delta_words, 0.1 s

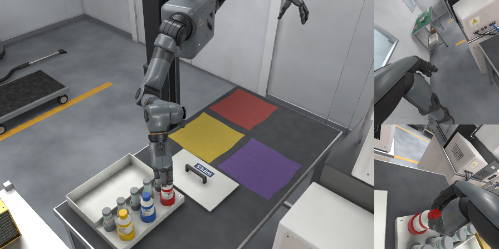R -72 892 815, 0 100 0, 13 0 -99, 18, tips 17 28 123, 25 64 125, 6 63 124, -13 42 57. L 514 680 1672, -1 100 0, -91 -1 41, 96, tips 17 13 122, 29 -106 123, 6 -107 125, -18 -107 121. Base. Camera 1039, 0 63 78, 100 0 0

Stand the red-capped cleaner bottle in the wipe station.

R down 5 close 15t502513497i499492498m500493497r500499501 L right 0
